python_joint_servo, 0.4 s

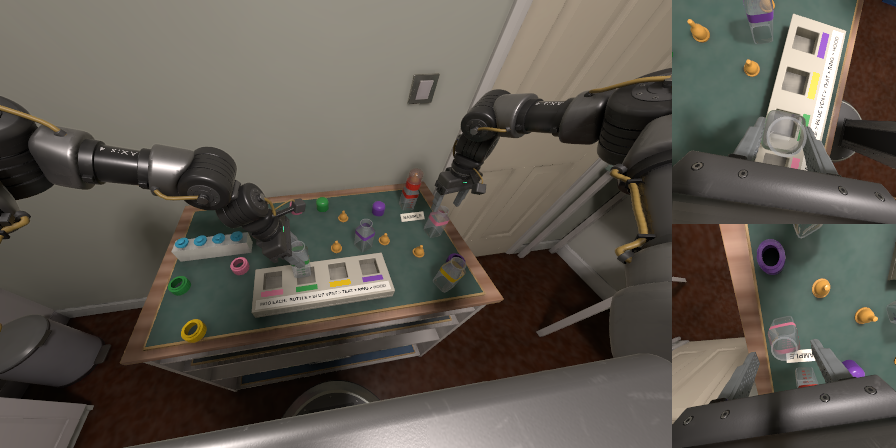R joints 108 39 -129 76 -67 20 117, 593 -430 148, 0 0 -100, -16 99 0, 72. L joints 104 21 -116 113 -42 2 -85, 471 39 147, 3 -41 -91, -100 -5 0, 49. Torso joints 753. Base. Camera 128 -11 637, 66 -9 -75, -14 -99 0
right.servo_j([1.889, 0.688, -2.256, 1.324, -1.162, 0.347, 2.036])
right.gripper.move(0.072)
left.servo_j([1.809, 0.360, -2.025, 1.979, -0.730, 0.028, -1.489])
left.gripper.move(0.049)
torso.move(0.753)
base.move(0.000, 0.000, 0.000)

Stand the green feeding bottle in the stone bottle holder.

right.servo_j([1.890, 0.688, -2.255, 1.325, -1.163, 0.347, 2.036])
left.servo_j([1.816, 0.340, -2.041, 1.993, -0.707, 0.029, -1.497])
left.gripper.move(0.044)
